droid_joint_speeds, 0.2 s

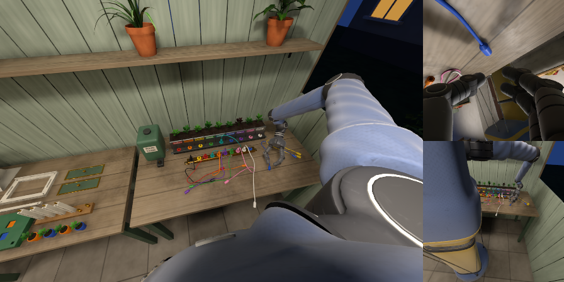R joints 84 57 -141 67 -80 60 -122, 452 -628 915, -59 57 -57, -80 -49 34, 25, tips 0 -25 176, 15 23 178, -15 23 178. Torso joints 923. Base. Camera 130 -41 1736, 61 -26 -75, -40 -92 0

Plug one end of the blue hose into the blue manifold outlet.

[-0.05, -0.02, -0.02, -0.03, 0.08, 0.02, 0.02, 0.83, 0.000, 0.000, 0.000, 0.000, 0.000, 0.000, 0.000, 0.000, 0.000, 0.001, 0.000, 0.000, 0.00]
